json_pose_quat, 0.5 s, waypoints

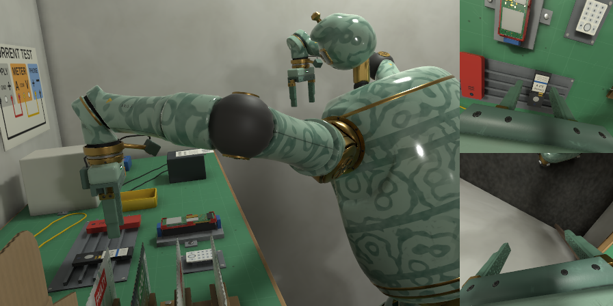R 580 -384 167, 0 0 -100, 0 100 0, 110. L 385 579 65, 0 1 -100, -76 66 1, 54. Base. Camera -296 995 338, 66 -72 -20, -75 -66 -10
{"right": {"position": [0.580, -0.384, 0.167], "rotation": [0.001, 0.000, -1.000, 0.000], "gripper": 0.110}, "left": {"position": [0.385, 0.579, 0.065], "rotation": [0.001, -0.415, 0.910, 0.004], "gripper": 0.054}, "base": [0.000, 0.000, 0.000]}

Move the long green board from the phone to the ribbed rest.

{"right": {"position": [0.579, -0.384, 0.167], "rotation": [0.000, 0.000, -1.000, 0.000]}, "left": {"position": [0.340, 0.447, 0.070], "rotation": [0.002, -0.414, 0.910, 0.002]}}
